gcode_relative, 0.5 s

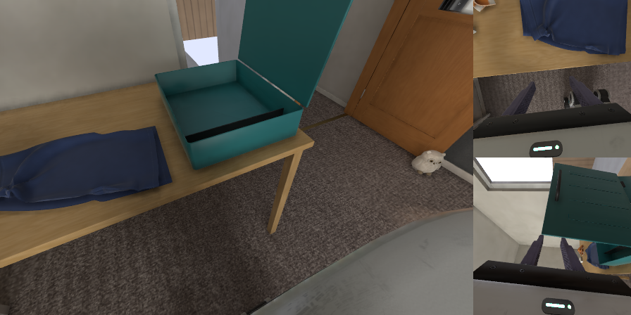R 481 -548 1181, 70 71 12, 0 17 -99, 45. L 428 340 962, 17 0 -99, 5 -100 1, 89. Base. Head -26 46. Camera 143 -35 1173, 63 -30 -72, -43 -90 0

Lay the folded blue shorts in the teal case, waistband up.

T1 G91 G1 X-8.7 Y50.6 Z-21.3 A-13.1 B0.7 C1.8 S50.9
M100 (base) -0.3 0.0 0.0
